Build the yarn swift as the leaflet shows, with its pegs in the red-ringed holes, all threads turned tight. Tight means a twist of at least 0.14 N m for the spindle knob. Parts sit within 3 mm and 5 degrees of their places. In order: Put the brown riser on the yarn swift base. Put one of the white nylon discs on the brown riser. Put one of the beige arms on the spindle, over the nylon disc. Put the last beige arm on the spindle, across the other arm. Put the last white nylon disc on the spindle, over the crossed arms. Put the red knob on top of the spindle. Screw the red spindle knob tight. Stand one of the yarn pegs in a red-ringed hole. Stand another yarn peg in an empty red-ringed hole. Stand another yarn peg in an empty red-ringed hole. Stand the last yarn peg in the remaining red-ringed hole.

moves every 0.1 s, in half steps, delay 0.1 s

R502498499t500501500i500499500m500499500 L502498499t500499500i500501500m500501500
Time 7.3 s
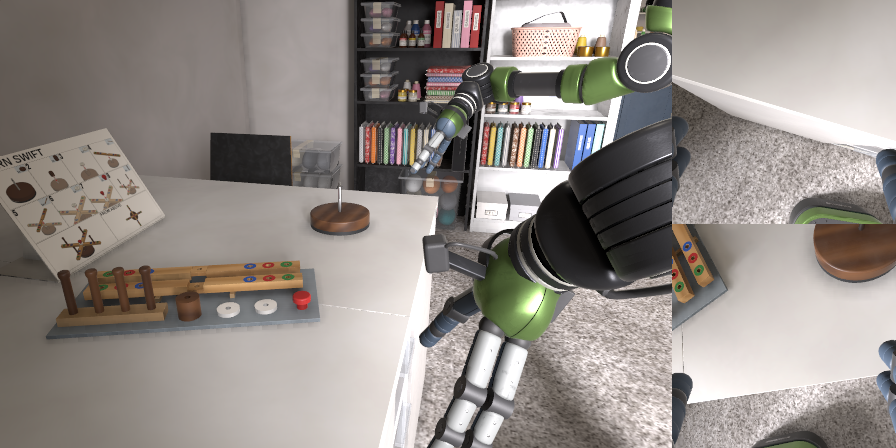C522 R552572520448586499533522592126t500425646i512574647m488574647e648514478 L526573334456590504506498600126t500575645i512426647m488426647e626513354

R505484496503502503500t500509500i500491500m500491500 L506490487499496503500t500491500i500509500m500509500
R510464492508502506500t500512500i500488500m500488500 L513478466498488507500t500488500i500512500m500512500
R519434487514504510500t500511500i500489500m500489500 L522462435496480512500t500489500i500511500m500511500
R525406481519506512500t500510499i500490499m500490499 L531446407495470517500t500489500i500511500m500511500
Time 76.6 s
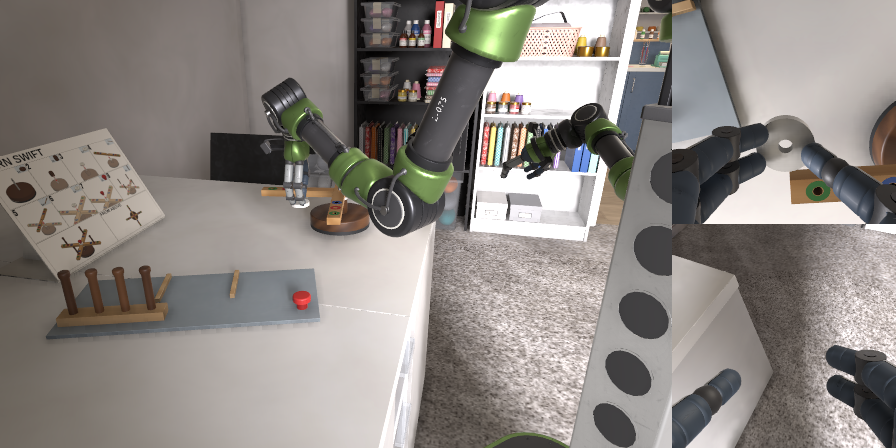C522 R628591569482571569597500525059t500461645i512537646m488537646e653572451 L482587516500600500522500597024t500521645i512481647m488480647e533566439

L565496632502504499500
L565496632502506499500
L565498630
L564498628502504499500
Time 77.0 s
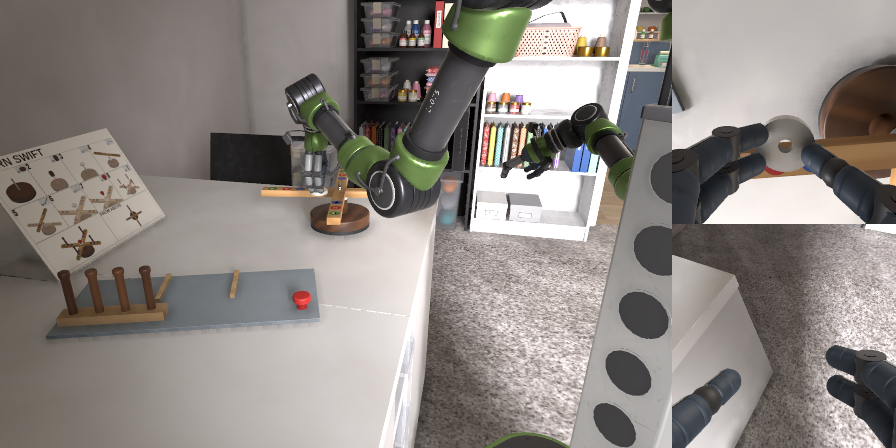C522 R628591569482571569597500525059t500461645i512537646m488537646e653572451 L493587537500600500525500597024t500521645i512481647m488480647e532562450

L561498621502504499500
L553498602
L540496579503504501500
L525496548
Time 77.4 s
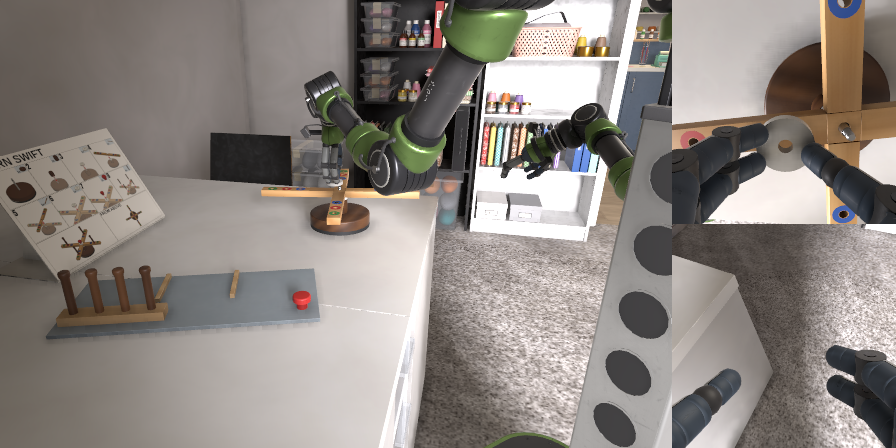C522 R628591569482571569597500525059t500461645i512537646m488537646e653572451 L502587555501600501527499596024t500521645i512481647m488480647e533556462

L513496525
hold
hold
hold
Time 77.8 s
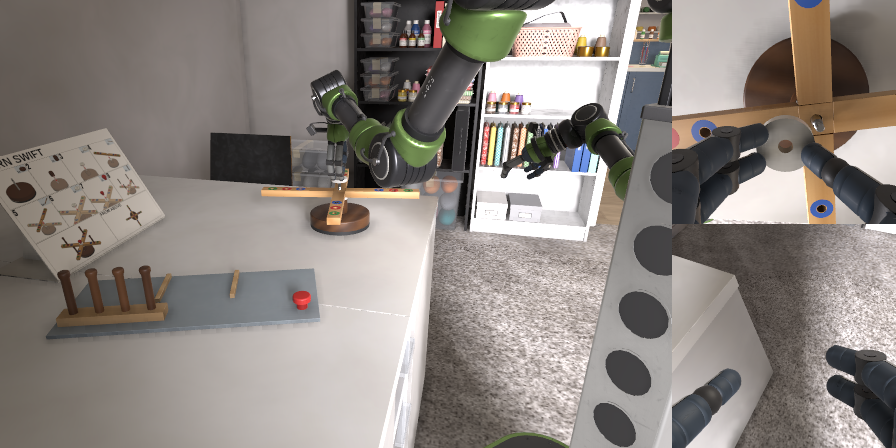C522 R628591569482571569597500525059t500461645i512537646m488537646e653572451 L504587559500600501528499596024t500521645i512481647m488480647e534554466

hold
hold
hold
L499500496
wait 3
L502502516
L501506534497500499500
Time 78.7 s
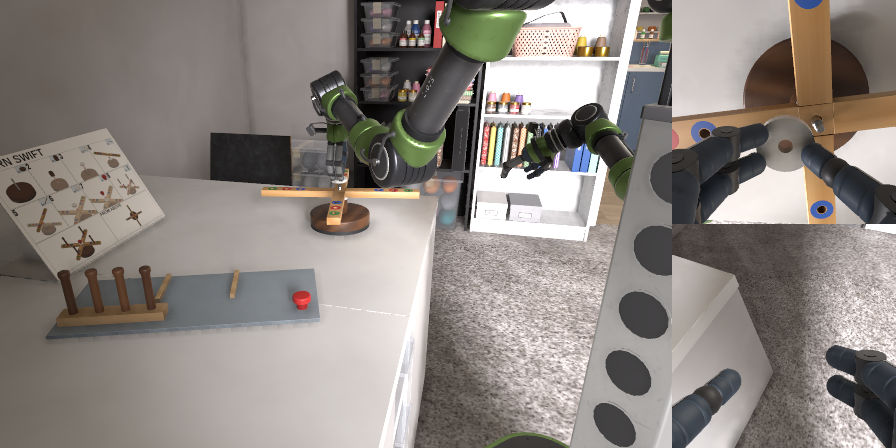C522 R628591569482571569597500525059t500461645i512537646m488537646e653572451 L504587559500600501528499596024t500521645i512481647m488480647e534554466

L501512544
L502516542
L501520527
L501524515
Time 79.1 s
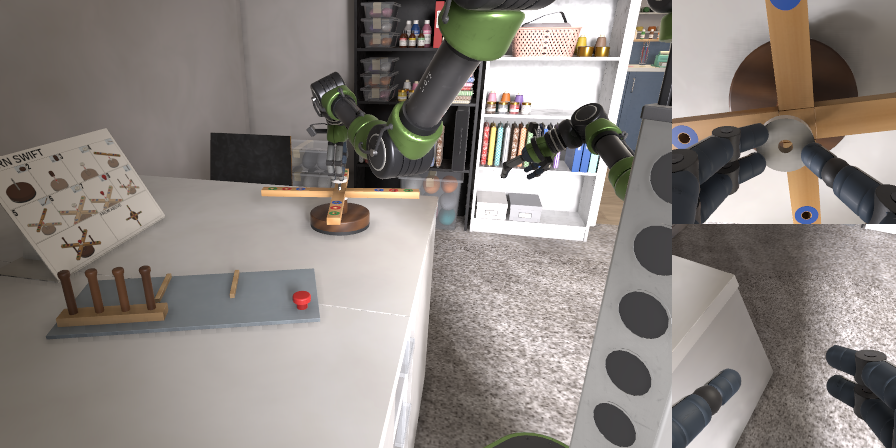C522 R628591569482571569597500525059t500461645i512537646m488537646e653572451 L504589565501600500528500596024t500521645i512481647m488480647e533550470

L499526504
L500526500
hold
L501510497
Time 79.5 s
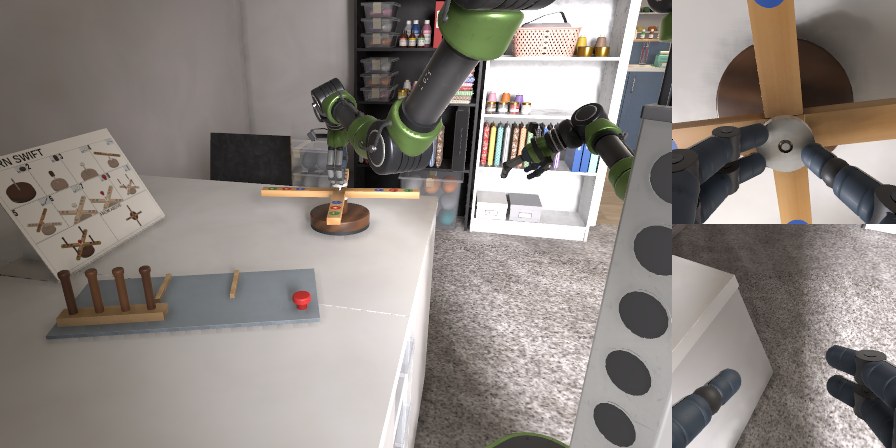C522 R628591569482571569597500525059t500461645i512537646m488537646e653572451 L504593567501600500528500596024t500521645i512481647m488480647e533550471

hold
hold
hold
L499502498
L499508498
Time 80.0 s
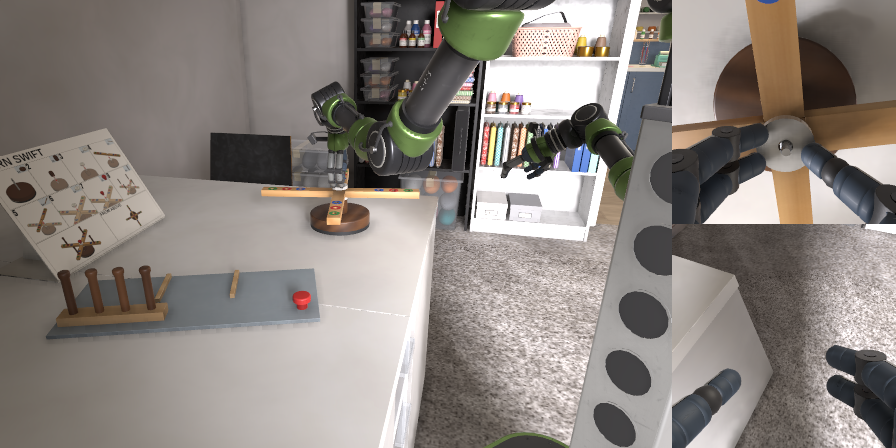C522 R628591569482571569597500525059t500461645i512537646m488537646e653572451 L504594567501600500528500596024t500521645i512481647m488480647e533550471

Lt500490496i500508497m500507497
Lt500499499i500500499m500500499
Lt500505500i500495499m500495499
Lt500506501i500494500m500494500
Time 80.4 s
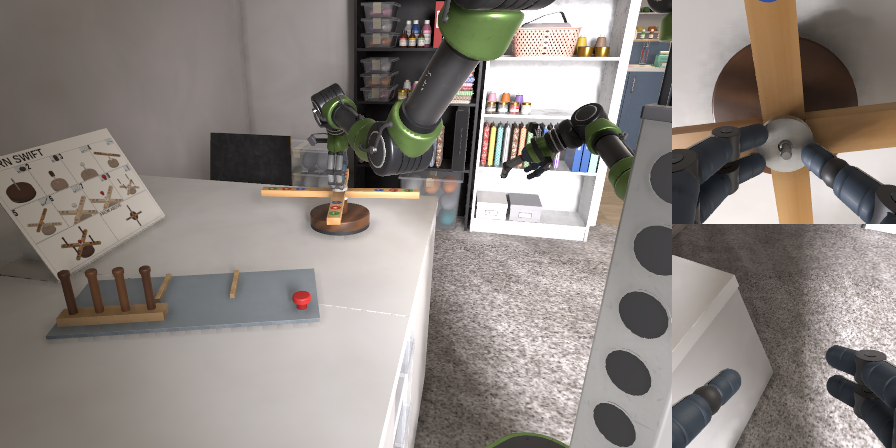C522 R628591569482571569597500525059t500461645i512537646m488537646e653572451 L504596567501600500528500596024t500521645i512480647m488480647e533550471

Lt500506501i500494500
hold
Lt500501500i500499500m500499500
hold
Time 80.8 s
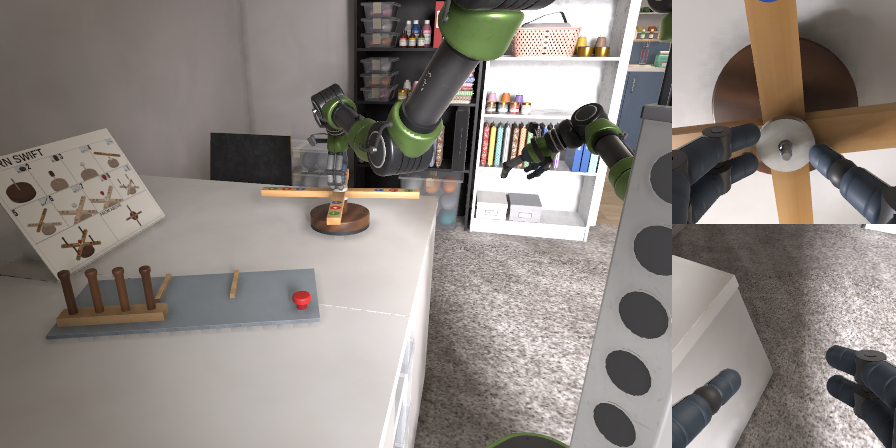C522 R628591569482571569597500525059t500461645i512537646m488537646e653572451 L504596567501600500528500596034t500526646i512475646m488475646e533550471

hold
L501474497
L500452487t500504500i500496500m500496500
L495442455500498500500t500506500i500493500m500493500
L488452417t500506500i500494500m500494500
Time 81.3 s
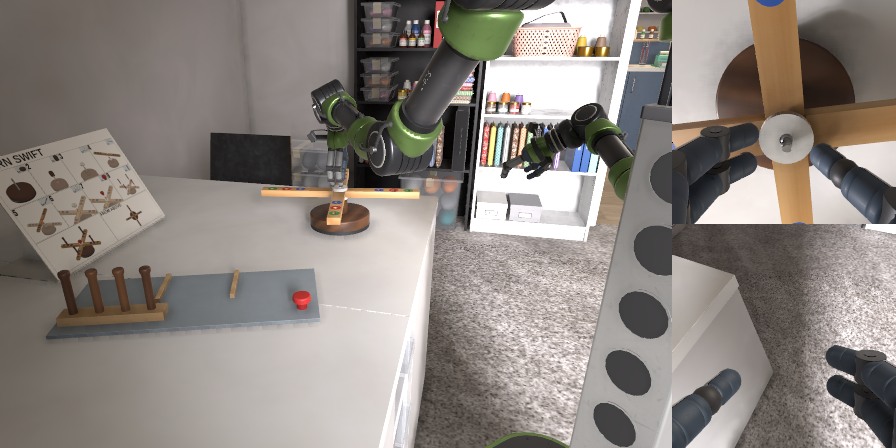C522 R628591569482571569597500525059t500461645i512537646m488537646e653572451 L504592566501600500528499596038t500528646i512473646m488473646e533550471

L482470383500496500500
L481484362500496500500
L481494354498494501500
L479498350
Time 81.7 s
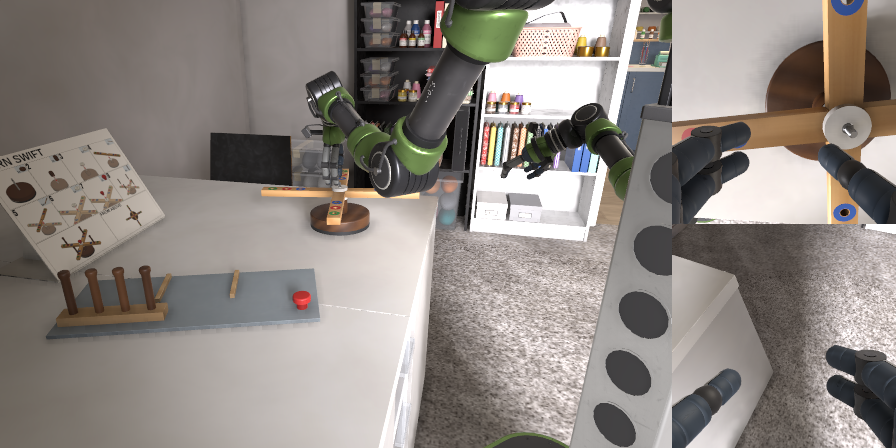C522 R628591569482571569597500525059t500461645i512537646m488537646e653572451 L501587550500600501526499597048t500533646i512468646m488468646e534557461

L479500350498496501500
L479502350497496499500
L479506350497496499500
L480512352498496501500
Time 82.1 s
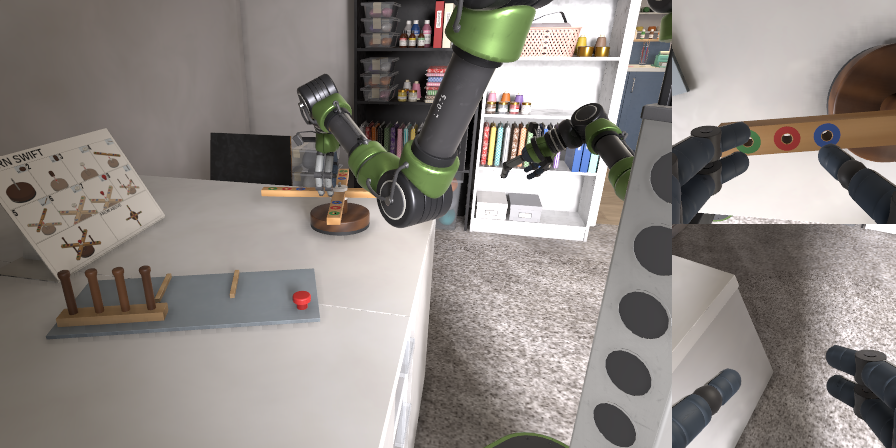C522 R628591569482571569597500525059t500461645i512537646m488537646e653572451 L497587527500600501523499597048t500533646i512468646m488468646e537565446

L480520352500496500500
L481528354500494500500
L481536356
L482542358498494501500
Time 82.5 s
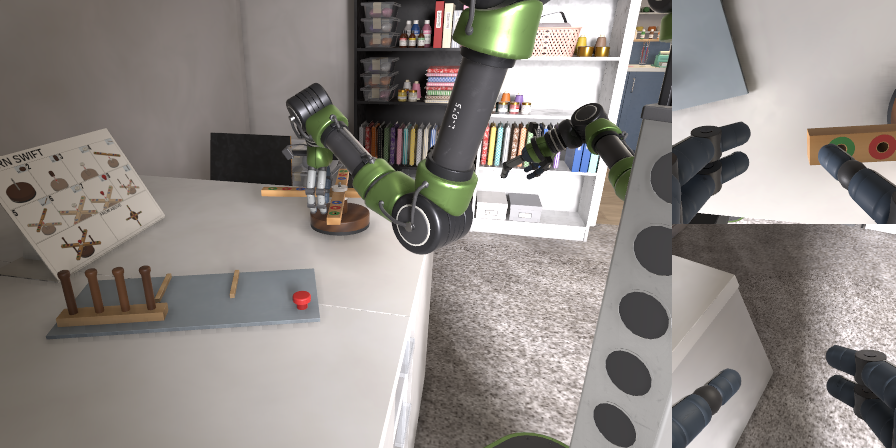C522 R628591569482571569597500525059t500461645i512537646m488537646e653572451 L494590504500600501521499598048t500533646i512468646m488468646e542570431

L483548360
L483550362498496501500
L481552362498496501500
L482552364498496501500
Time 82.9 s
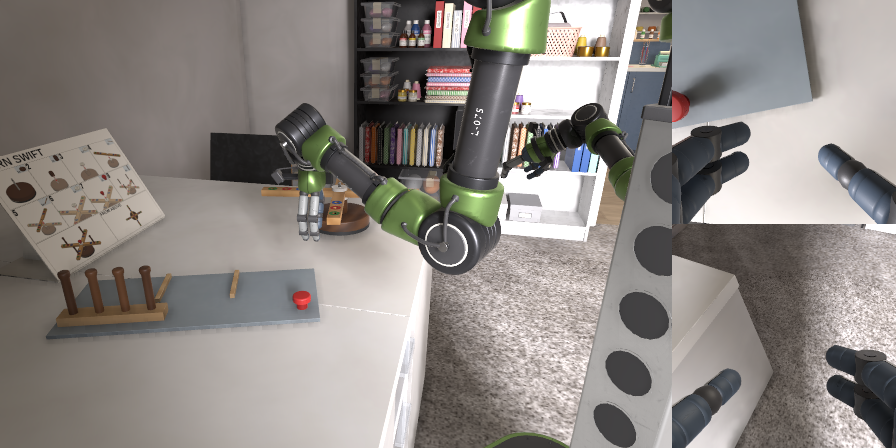C522 R628591569482571569597500525059t500461645i512537646m488537646e653572451 L490598483500600501519499598048t500533646i512468646m488468646e551573419

L483550366498496501500
L485548372498496501500
L487540390500496500500
L491532414
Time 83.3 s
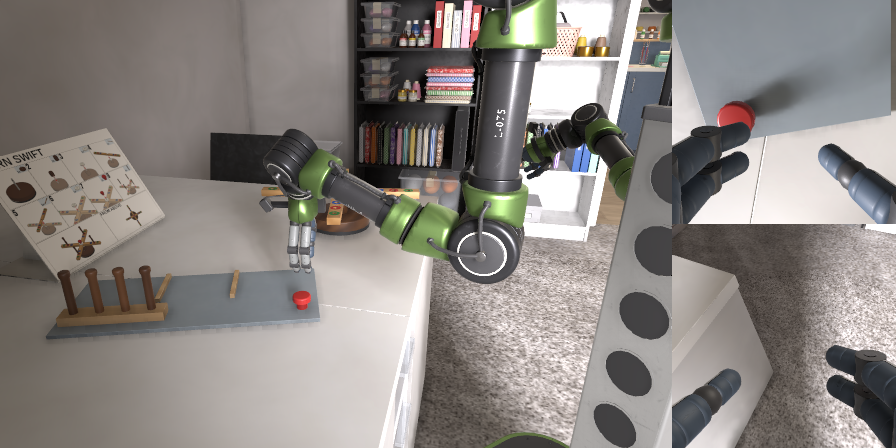C522 R628591569482571569597500525059t500461645i512537646m488537646e653572451 L487605462500600501516499599048t500533646i512468646m488468646e560573413

L494520447
L498510471498498501500
hold
hold
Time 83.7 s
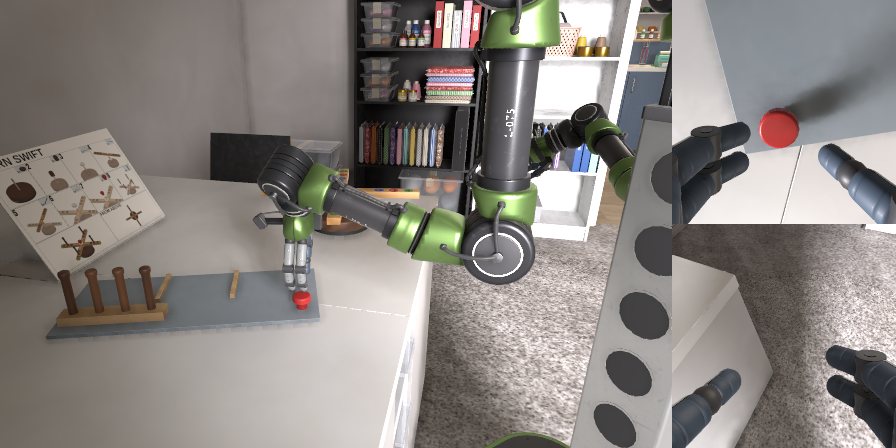C522 R628591569482571569597500525059t500461645i512537646m488537646e653572451 L486609454500600501515499599048t500533646i512468646m488468646e563573412

hold
hold
L499520498
L497540499
L497556499
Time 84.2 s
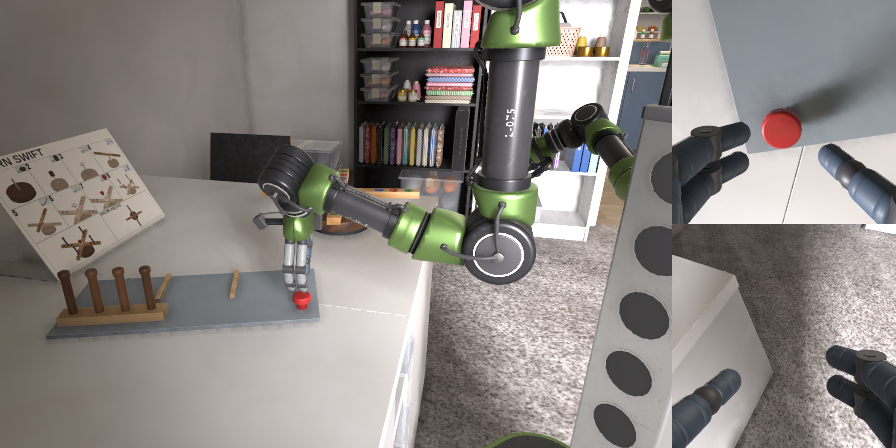C522 R628591569482571569597500525059t500461645i512537646m488537646e653572451 L486609454500600500515500599048t500533646i512468646m488468646e563573412

L499556498
L501540497
L501522497
hold
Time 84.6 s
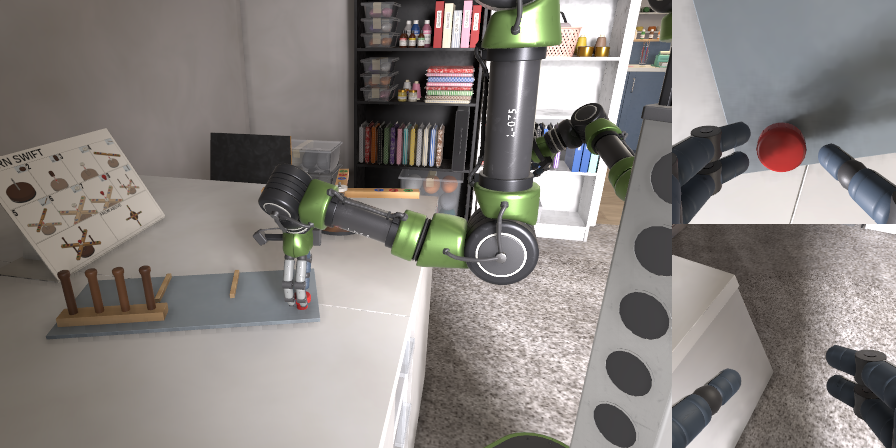C522 R628591569482571569597500525059t500461645i512537646m488537646e653572451 L485618454500600500515500599048t500533646i512468646m488468646e564573412

Lt500496500i500504500m500504500
L502500499t500495500i500505500m500505500
Lt500495500
Lt500495500i500505500m500505500
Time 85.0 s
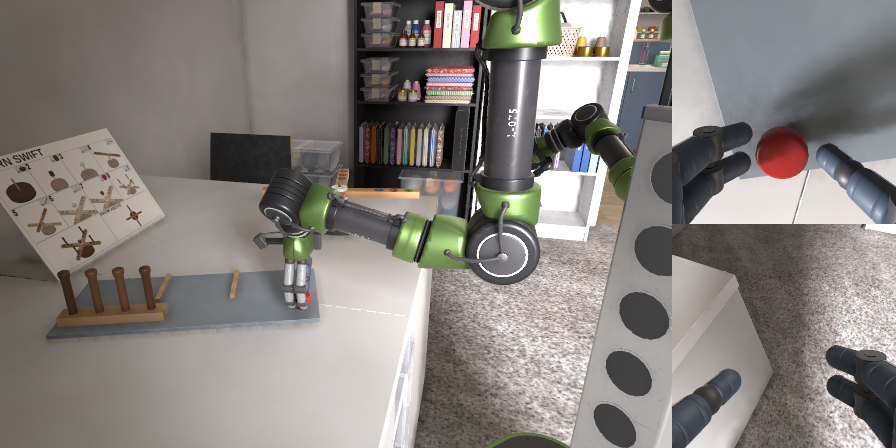C522 R628591569482571569597500525059t500461645i512537646m488537646e653572451 L485619454500600500515500599043t500531646i512471646m488470646e565573412

Lt500495500i500505500m500505500
Lt500495500i500505500m500505500
Lt500495500i500505500m500505500
Lt500495500i500505500m500505500
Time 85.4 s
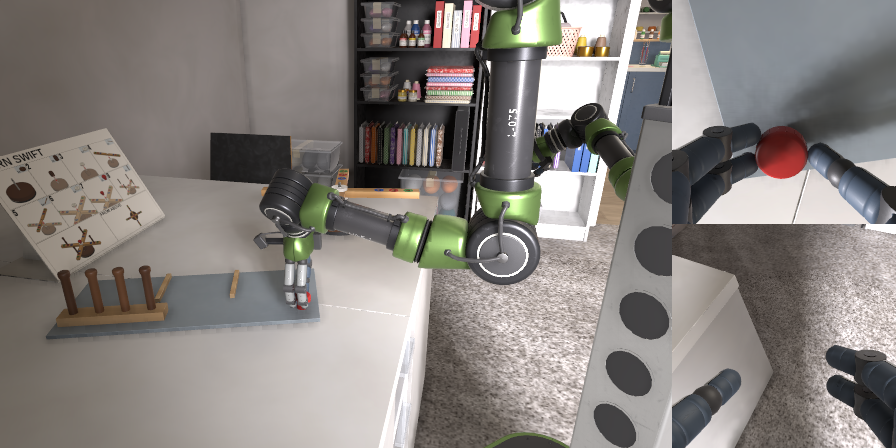C522 R628591569482571569597500525059t500461645i512537646m488537646e653572451 L485619454500600500515500599032t500525646i512476646m488476646e565573412

Lt500499500i500501500m500501500
Lt500494498i500504499m500504499
Lt500488495i500508497m500508497
Lt500484494i500511496m500512496
Li500511496
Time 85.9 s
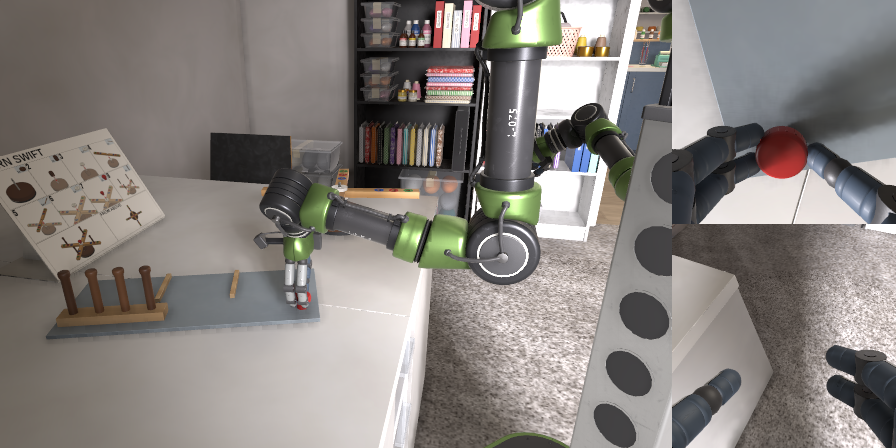C522 R628591569482571569597500525059t500461645i512537646m488537646e653572451 L485619454500600500515500599028t500522645i512478647m488478647e565573412

Li500512496m500513496
hold
hold
L500476500
L502454506
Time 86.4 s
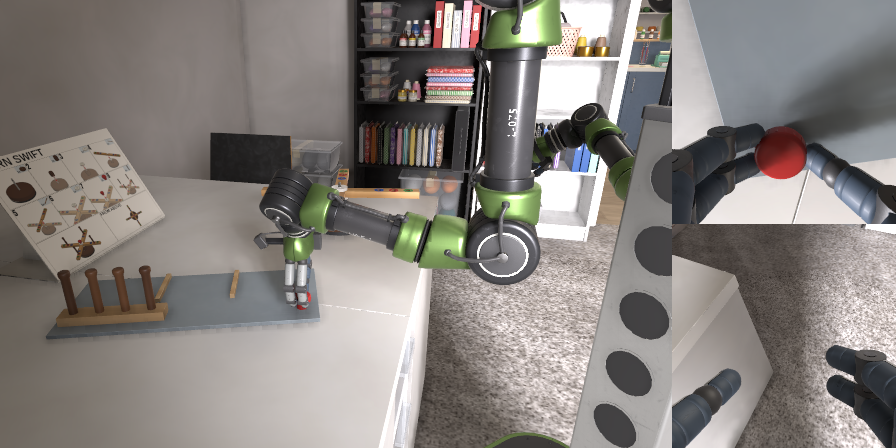C522 R628591569482571569597500525059t500461645i512537646m488537646e653572451 L485619454500600500515500599026t500521645i512478646m488478646e565573412

L507438532500498500500
L512434559500496500500
L517434591500492500500
L520434612500490500500
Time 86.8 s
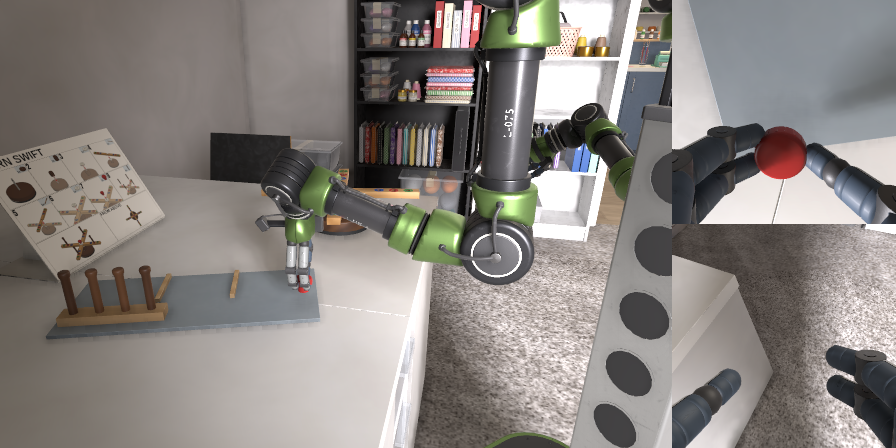C522 R628591569482571569597500525059t500461645i512537646m488537646e653572451 L486610459500600500514500599026t500521645i512478646m488478646e563573412

L522436624500490500500
L523434627502490499500
L524436629502490499500
L524436629502490499500
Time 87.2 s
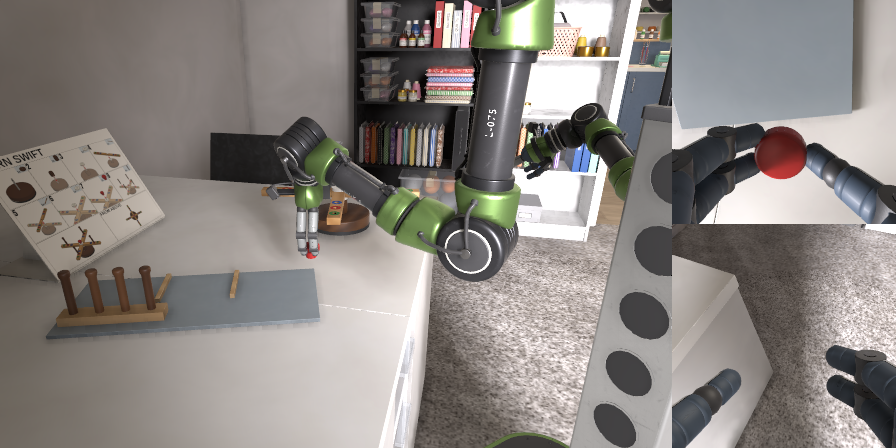C522 R628591569482571569597500525059t500461645i512537646m488537646e653572451 L490600478500600499508501600026t500521645i512478646m488478646e557573414

L525438631502490499500
L525442631502490499500
L526448635502488499500
L527456637502488499500
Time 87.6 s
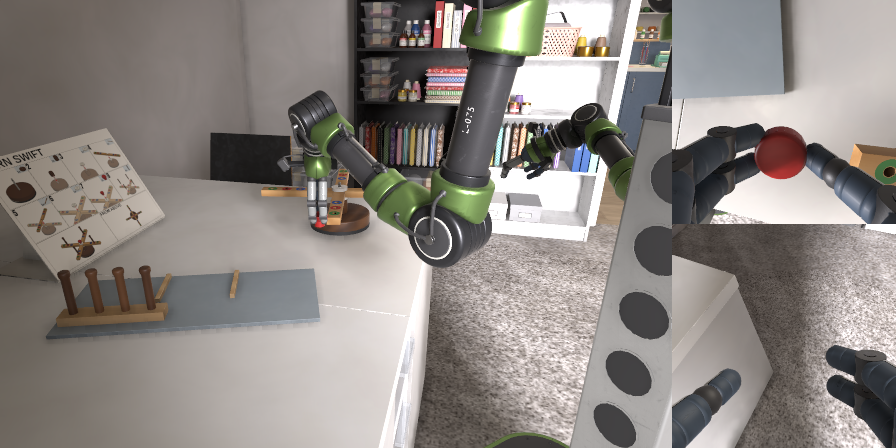C522 R628591569482571569597500525059t500461645i512537646m488537646e653572451 L493591498500600499503501600026t500521645i512478646m488478646e548572423

L527468639500488500500
L528476641500490500500
L526486641500490500500
L527492643502490499500
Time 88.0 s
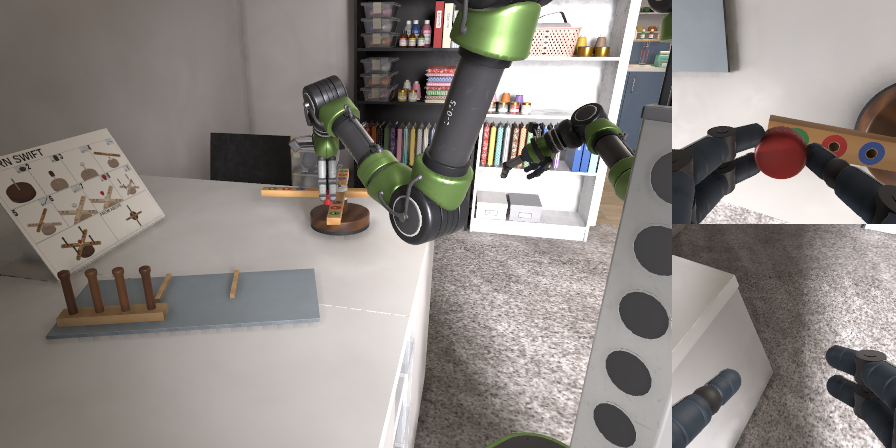C522 R628591569482571569597500525059t500461645i512537646m488537646e653572451 L498586520500600499497501600026t500521645i512478646m488478646e541569437

L526496641503490501500
L526496641503490501500
L526496639503490501500
L525496631502490499500
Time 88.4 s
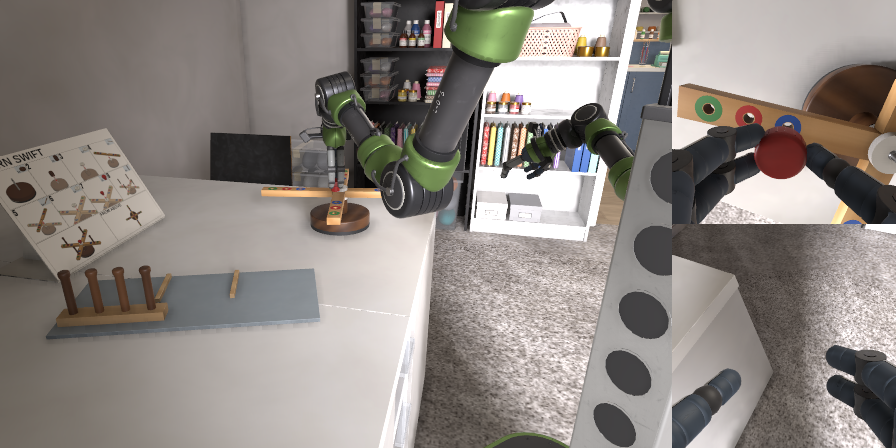C522 R628591569482571569597500525059t500461645i512537646m488537646e653572451 L502586542501600499491501600026t500521645i512478646m488478646e538563451

L522496611502492499500
L517498585503492501500
L510498554
hold
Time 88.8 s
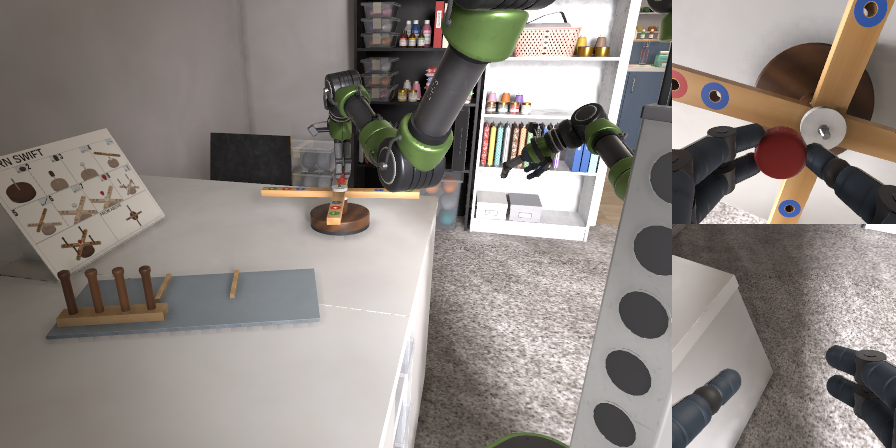C522 R628591569482571569597500525059t500461645i512537646m488537646e653572451 L506586559501600499487501599026t500521645i512478646m488478646e537556464

L503498509500500500500
L502498499500500500500
hold
L499498498
L498500501
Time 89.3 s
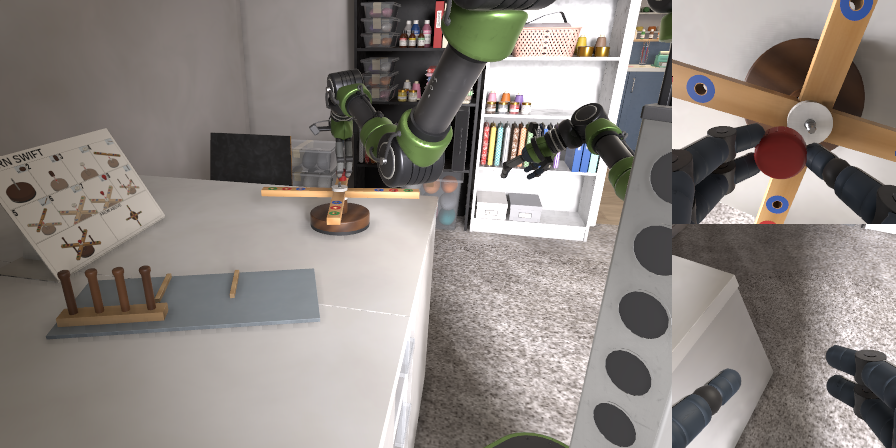C522 R628591569482571569597500525059t500461645i512537646m488537646e653572451 L506586562501600499486501599026t500521645i512478646m488478646e537554467

L495504515499500498500
L489510529
L487514534499500496500
L488518532
